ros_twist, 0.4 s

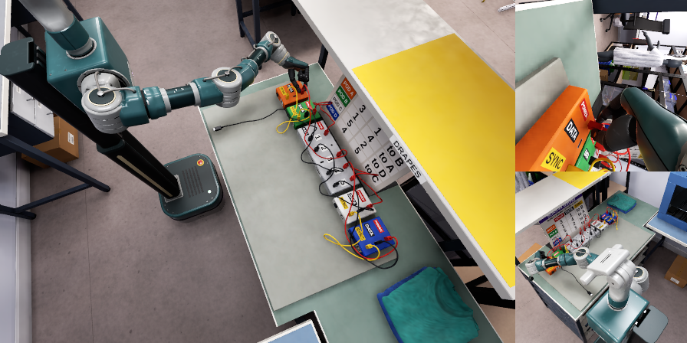R 715 -67 890, -4 -77 -64, 100 0 -6, 2, tips 16 35 125, 16 59 126, 7 45 63, -10 43 56, -22 42 51. Base. Camera 325 -691 1723, 9 37 -92, 94 -35 -5

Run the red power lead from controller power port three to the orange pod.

twist: {linear: {x: 0.000, y: 0.000, z: 0.002}, angular: {x: 0.00, y: 0.00, z: 0.00}}
gripper: {position: 0.007}
thumb: {thumb_x: -0.001, thumb_y: -0.013, thumb_z: 0.000}
index: {index_x: -0.002, index_y: 0.013, index_z: 0.000}
middle: {middle_x: 0.000, middle_y: 0.000, middle_z: 0.004}
ring: {ring_x: 0.000, ring_y: -0.003, ring_z: 0.003}
little: {little_x: 0.000, little_y: -0.001, little_z: 0.004}
cmd_vel: {linear: {x: 0.000, y: 0.000}, angular: {z: 0.000}}
